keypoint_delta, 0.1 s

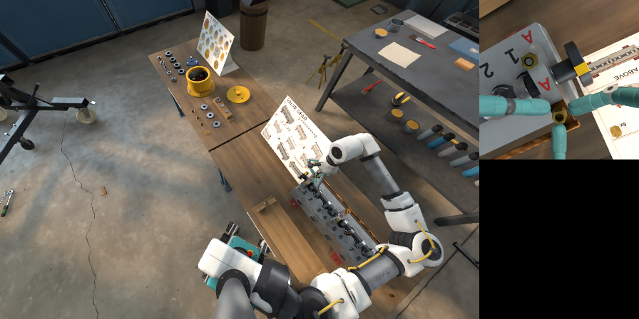R 366 843 313, 0 100 0, 43 0 91, 20, tips 0 -17 168, 14 8 168, -14 8 168. Base. Camera 1017, 0 90 44, 100 1 0

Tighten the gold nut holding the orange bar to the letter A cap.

R500500500501501505499501496t500503500i498499500m502499500 B500500500
